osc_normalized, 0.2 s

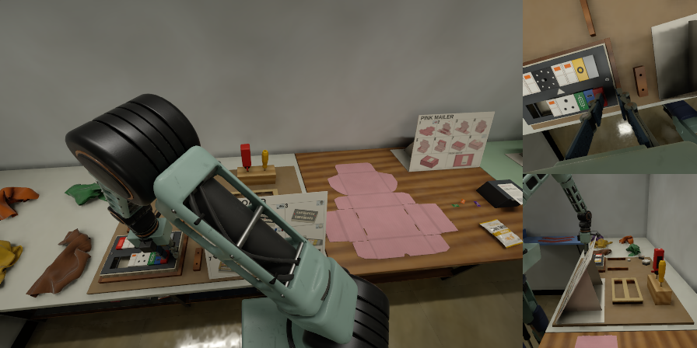R 294 430 94, 0 0 -100, 2 -100 0, 30. Base. Camera 0 129 780, 69 -5 -73, -8 -100 0

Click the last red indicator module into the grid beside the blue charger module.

[0.000, 0.003, -0.032, 0.000, 0.000, 0.000, 0.56, 0.000, 0.000, 0.000]
